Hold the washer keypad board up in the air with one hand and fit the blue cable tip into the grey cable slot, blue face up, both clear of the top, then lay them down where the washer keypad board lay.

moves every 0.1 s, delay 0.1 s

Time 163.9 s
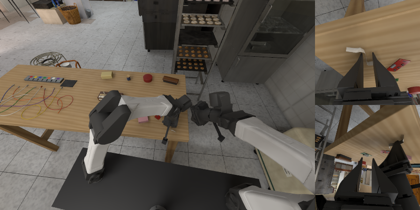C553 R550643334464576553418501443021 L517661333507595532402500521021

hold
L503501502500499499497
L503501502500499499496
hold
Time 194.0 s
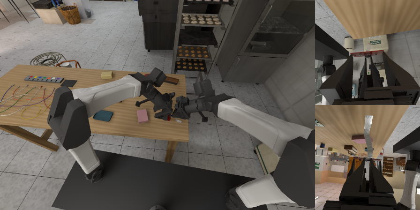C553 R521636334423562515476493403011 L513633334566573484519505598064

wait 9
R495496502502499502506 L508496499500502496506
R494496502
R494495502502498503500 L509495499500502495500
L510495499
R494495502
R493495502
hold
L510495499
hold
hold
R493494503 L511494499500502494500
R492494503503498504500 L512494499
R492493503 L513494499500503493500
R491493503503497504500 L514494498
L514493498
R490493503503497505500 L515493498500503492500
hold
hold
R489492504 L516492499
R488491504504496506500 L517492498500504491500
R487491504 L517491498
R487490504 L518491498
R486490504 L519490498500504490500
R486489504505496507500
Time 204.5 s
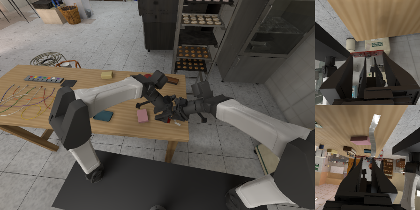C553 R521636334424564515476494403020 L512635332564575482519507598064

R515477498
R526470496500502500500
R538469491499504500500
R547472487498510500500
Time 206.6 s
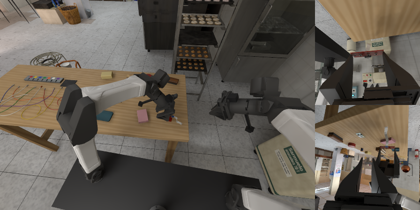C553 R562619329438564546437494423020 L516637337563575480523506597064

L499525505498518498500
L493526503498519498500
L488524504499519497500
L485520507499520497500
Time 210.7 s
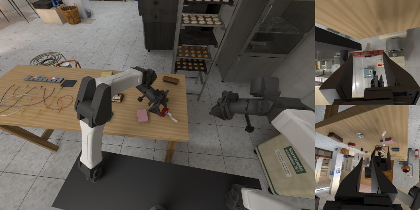C553 R562619329438564546437494423020 L509639344573555459545507589064

hold
L504496501
hold
hold
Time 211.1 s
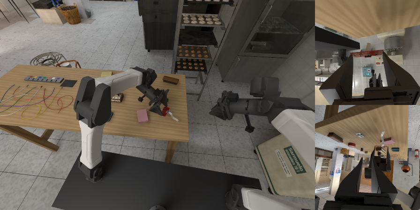C553 R562619329438564546437494423020 L510639344574555460544507590064

L503502500501503500500
L503508500502507502500
L503514499503510504500
L500519497503512506500
L497521496504513508500
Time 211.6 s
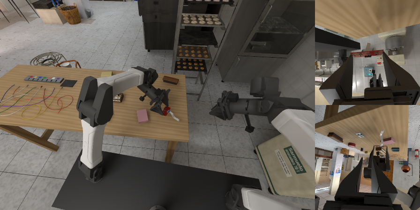C553 R562619329438564546437494423020 L512641345571556458548505588064

L496520496504513508500
L494517497503510507500
L493513498
L493510499
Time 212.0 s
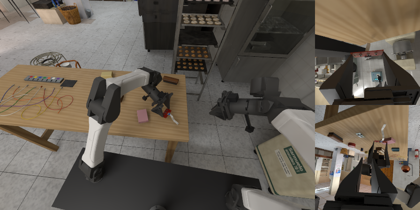C553 R562619329438564546437494423020 L512646345564561453557505582064

L494508501
L495507502
L496506502
L496506502
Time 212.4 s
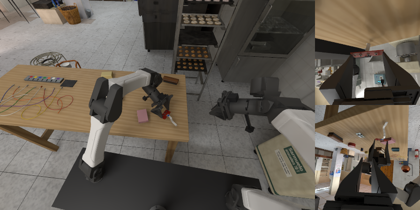C553 R562619329438564546437494423020 L510648345562562451558506581064

L496506503501501501500
L496507503
L495508503
L496507503
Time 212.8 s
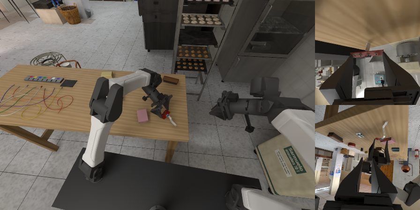C553 R562619329438564546437494423020 L510649346562562451558506581064

L496507503
L496507503
L496507503
hold
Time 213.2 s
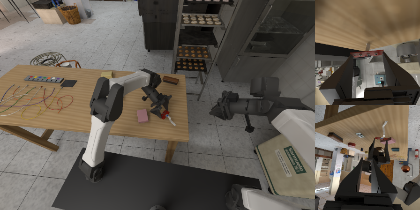C553 R562619329438564546437494423020 L509650346561562451558506581064

hold
L498504501
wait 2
L497504503
L495505504
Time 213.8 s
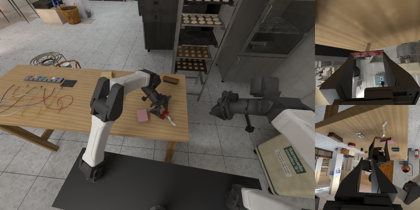C553 R562619329438564546437494423020 L509651347561562451558506581064

L494505506
L494505506
L494505506
L494505504
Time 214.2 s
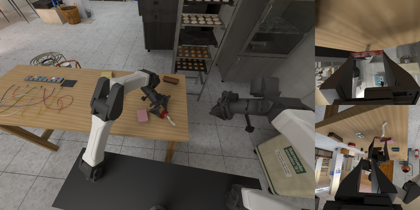C553 R562619329438564546437494423020 L508651348562562452558506581064

L493506504
L493506503
L494506504
L494506504
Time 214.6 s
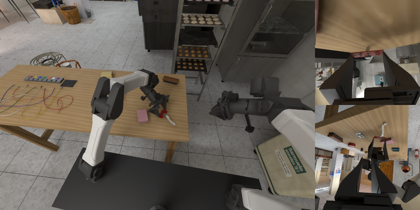C553 R562619329438564546437494423020 L506653349562562452558506581064

L495506504
L495506503
L495506502
L495506502
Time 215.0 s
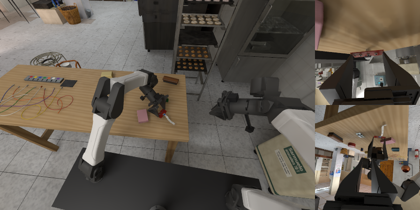C553 R562619329438564546437494423020 L505654351562562452558506581064

L496506502
L496506502
L497505501
hold
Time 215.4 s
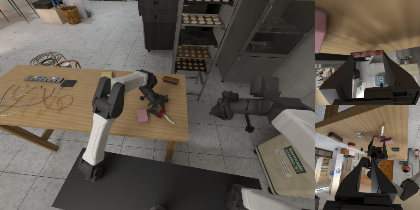C553 R562619329438564546437494423020 L505655351561562452558506581064

hold
L497504501501501502500
L497505501
L497506501502501503500
L497506501502501504500
L497507502503501504500
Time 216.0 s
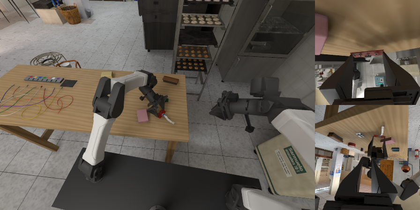C553 R562619329438564546437494423020 L504656351561563452558506581064

L497507503503500504500
L497507503503500504500
L498506503503500504500
L498505503503500504500
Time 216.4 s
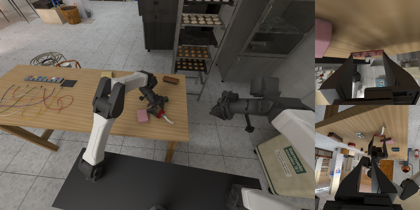C553 R562619329438564546437494423020 L504658351558566452559506581064

L498505502503500504500
L498505502503500504500
L499505502504500504500
L499504503504500504500
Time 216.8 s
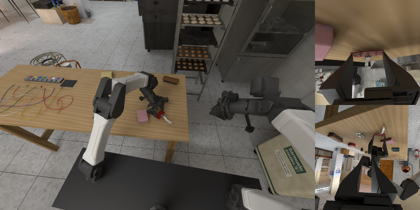C553 R562619329438564546437494423020 L503659351556568453559507581064

L499504503504500504500
hold
L499503503
hold
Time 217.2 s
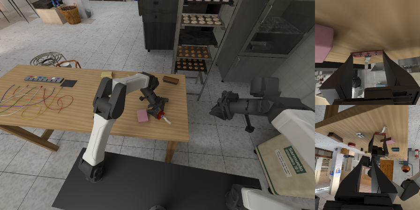C553 R562619329438564546437494423020 L503660351554570454559507580064

hold
L499504503
hold
hold
L498504503502499502511
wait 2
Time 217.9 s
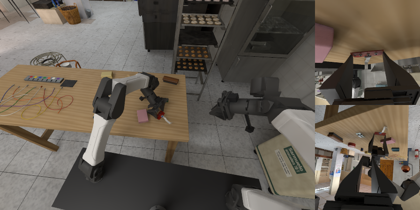C553 R562619329438564546437494423020 L503660351554570454559508581075

L500505506503500501500
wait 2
L501496507
L501486507503499501500
L500475506502493501500
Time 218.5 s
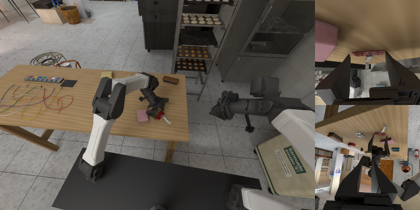C553 R562619329438564546437494423020 L503660351554571455559507581075

L496466501501485501500
L491459498499479501500
L489459498499474501500
L486461501499472501500
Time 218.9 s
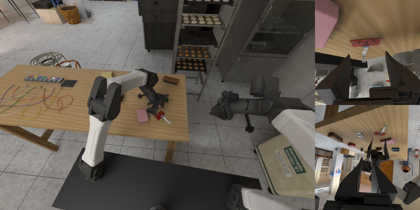C553 R562619329438564546437494423020 L502650351558572462550505587075

L483463502499471500500
L480464502499471500500
L476465501500471500500
L471467500500471501500
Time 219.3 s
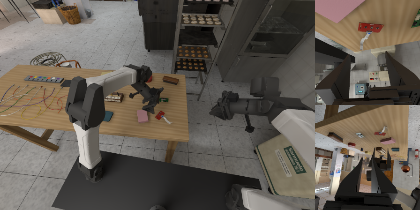C553 R562619329438564546437494423020 L496639350566571478526506596075

L467468500500471501500
L464471500500472501500
L465476499499475501500
L471482499499480501500
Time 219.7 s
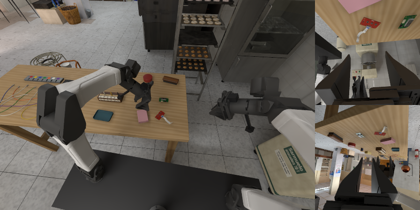C553 R562619329438564546437494423020 L486629349570571496500505600075

L479489500499485501500
hold
hold
hold
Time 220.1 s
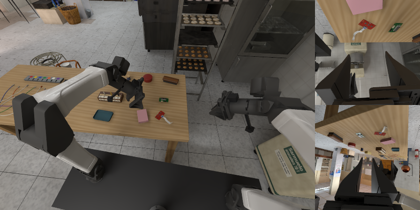C553 R562619329438564546437494423020 L480625348570572505486507599075

hold
hold
L499499502
hold
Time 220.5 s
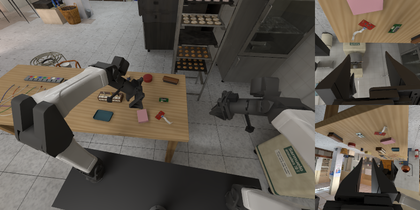C553 R562619329438564546437494423020 L480625348569572505485507599075

hold
hold
hold
hold
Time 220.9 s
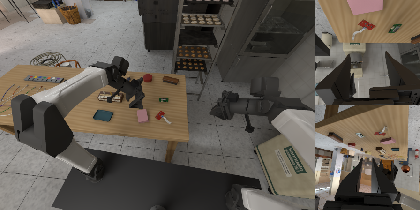C553 R562619329438564546437494423020 L480625348569572505485507599075

hold
hold
hold
hold
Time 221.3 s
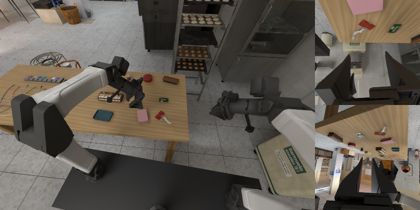C553 R562619329438564546437494423020 L480625348569572505485507599075

done
